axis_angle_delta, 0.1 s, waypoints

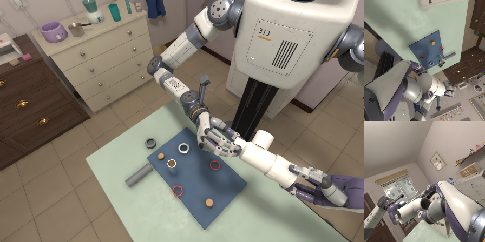R 489 45 1126, 2 100 -1, 90 -1 44, 32, tips 14 22 124, 24 68 125, 6 70 124, -10 43 56, -22 42 51. L 491 172 1121, 0 -100 0, 0 0 100, 47, tips 16 -15 124, 24 -78 125, 6 -77 125, -10 -42 56, -22 -42 51. Base. Camera 720 55 1529, -44 -35 -83, -57 82 -4

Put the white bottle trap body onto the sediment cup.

right position: 0.1 0.2 -0.1; rotation: -0.02 1.00 0.00 19.4; gripper: 1.8; thumb: 0.5 3.8 -1.4; index: -0.2 -1.8 -0.5; middle: 0.0 -2.0 -0.8; ring: 0.0 0.0 0.0; little: 0.1 0.0 0.0
left position: -0.1 -0.1 0.0; rotation: 0.83 -0.40 -0.38 0.2; gripper: 3.3; thumb: 0.3 -4.0 -1.2; index: -0.2 2.1 -0.4; middle: 0.0 2.0 -0.6; ring: 0.0 0.1 0.1; little: 0.1 0.1 0.1
base: 0.0 0.0 0.0
